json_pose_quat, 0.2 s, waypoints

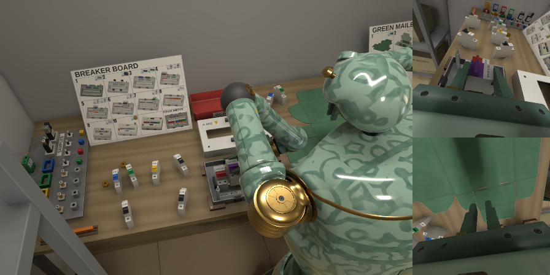R 361 -251 953, 0 0 -100, -95 32 0, 18. L 384 145 899, 29 88 -38, 95 -32 0, 45. Base. Camera -158 508 1761, 60 -30 -74, -49 -87 -5
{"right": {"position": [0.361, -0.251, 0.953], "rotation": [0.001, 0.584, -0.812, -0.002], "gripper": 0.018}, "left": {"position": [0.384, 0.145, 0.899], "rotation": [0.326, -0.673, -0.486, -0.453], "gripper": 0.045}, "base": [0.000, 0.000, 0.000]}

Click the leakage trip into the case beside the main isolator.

{"right": {"position": [0.362, -0.251, 0.952], "rotation": [0.001, 0.586, -0.811, -0.001]}, "left": {"position": [0.384, 0.145, 0.900], "rotation": [0.326, -0.674, -0.485, -0.452], "gripper": 0.033}}
